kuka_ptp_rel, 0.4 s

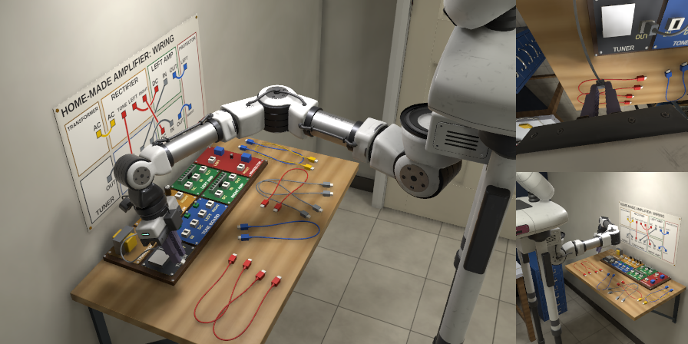R joints 16 93 -94 82 109 -96 58, 704 243 103, -30 -4 -95, 15 -99 0, 13. Torso joints 676. Base. Camera 150 935 959, 36 -72 -59, -90 -43 -3

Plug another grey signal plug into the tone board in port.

PTP_REL {A1 9.84, A2 2.11, A3 3.15, A4 14.45, A5 -11.55, A6 6.81, A7 -15.81}
GRIP(0.0)
SET_torso({t1 3.0})
